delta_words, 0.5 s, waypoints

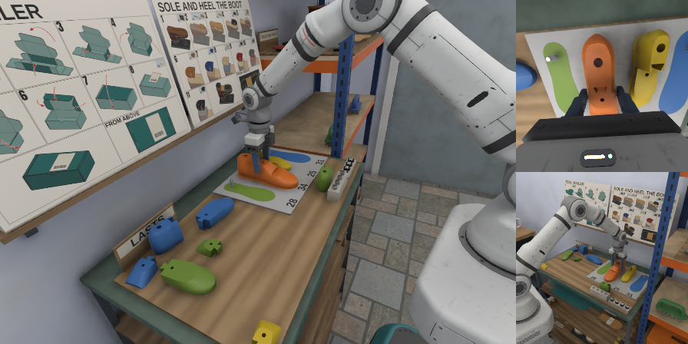R -16 432 773, 0 100 0, 48 0 88, 54. Base. Camera 501, -3 51 86, 100 7 0

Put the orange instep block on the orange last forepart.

R right 0 tipaway 0 open 12 B500500500
